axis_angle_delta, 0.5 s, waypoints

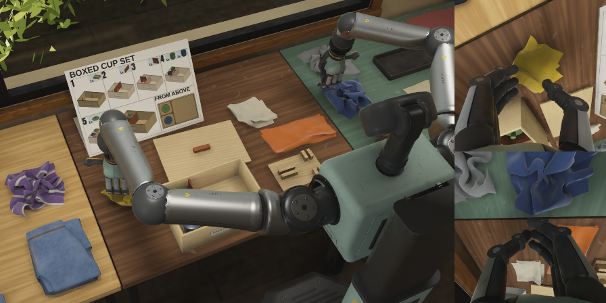R 648 -250 106, 14 0 -99, -99 -1 -14, 0, tips 0 -7 145, 23 3 146, 0 7 148, -23 2 146. L 520 560 94, 11 -6 -99, 88 -45 13, 40, tips 0 30 145, 23 -28 147, 0 -28 147, -23 -28 147. Base. Camera -522 772 1554, 55 -30 -78, -42 -91 5

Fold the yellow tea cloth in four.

right rotation: 0.87 -0.49 0.04 0.1; thumb: 0.0 0.3 -0.1; index: 0.0 0.0 0.0; middle: 0.0 -0.4 -0.1; ring: 0.0 0.0 0.0
left position: 0.4 -3.0 0.3; rotation: 0.00 0.14 0.99 33.6; gripper: 4.0; thumb: 0.0 0.0 0.0; index: 0.0 0.0 0.0; middle: 0.0 0.0 0.0; ring: 0.0 0.0 0.0
base: 0.0 0.0 0.0
